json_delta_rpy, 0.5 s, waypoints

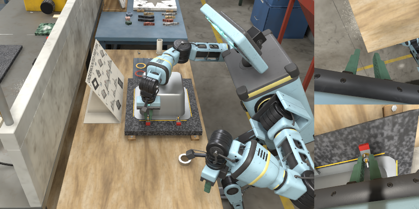R 579 3 80, 0 -8 -100, 100 -1 0, 13. L 371 486 190, 0 0 -100, -53 -85 0, 31. Base. Camera 608 1119 1076, -5 -77 -63, -100 4 3

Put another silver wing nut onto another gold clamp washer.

{"right": {"position": {"x": 0.7, "y": 0.0, "z": -1.7}, "grip": 0.35}, "left": {"position": {"x": -0.1, "y": -0.2, "z": 0.1}}, "base": {"forward": -0.1, "left": 0.0, "turn_left": 0.0}}
